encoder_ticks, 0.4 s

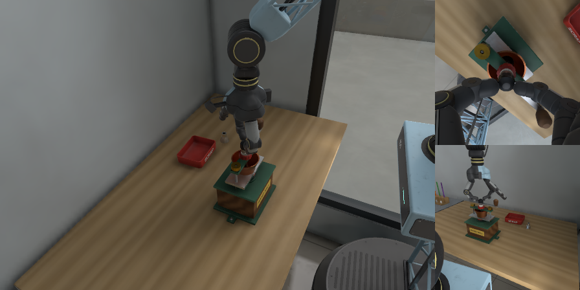R joints 1 15 17 120 -6 45 73, 573 125 223, 1 0 -100, 59 -81 0, 20, tips 0 -24 158, 30 124 158, 0 19 160, -30 125 157. Torso joints 481. Camera 366 763 767, 32 -70 -63, -93 -37 -6
2057,2220,2236,3414,1979,2561,2884,20,0,-24,158,30,124,158,0,19,160,-30,125,157,481

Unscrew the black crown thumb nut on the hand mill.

2086,2225,2271,3412,1961,2566,2686,4,0,-13,153,30,111,168,0,3,152,-30,112,167,481
